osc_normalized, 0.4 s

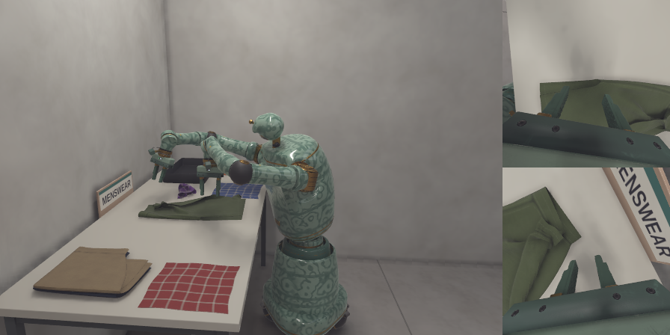R 715 -260 909, 33 3 -94, 69 -69 21, 33. L 518 53 909, 8 15 -99, 84 -54 -1, 62. Base. Camera 858 1597 1436, -32 -91 -25, -94 33 0

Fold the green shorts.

[0.000, 0.000, 0.000, 0.000, 0.000, 0.000, 0.40, 0.000, 0.000, 0.000, 0.000, 0.000, 0.000, -0.12, 0.044, 0.063, -0.026]
